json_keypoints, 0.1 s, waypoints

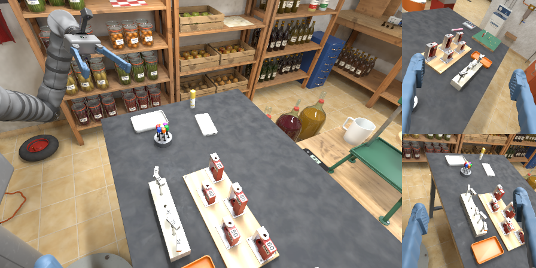R 282 -210 1256, 33 85 -41, 90 -15 42, 124. L 361 351 1187, 50 -83 -25, -79 -56 25, 124. Camera 446 -298 1510, 24 68 -69, 96 -28 6
{"right": {"points": [241.5, -311.8, 1305.0, 217.1, -198.9, 1225.9, 346.0, -220.5, 1286.3]}, "left": {"points": [300.6, 450.6, 1217.5, 303.8, 311.3, 1204.9, 418.0, 391.6, 1169.5]}}

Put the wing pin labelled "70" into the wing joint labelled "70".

{}
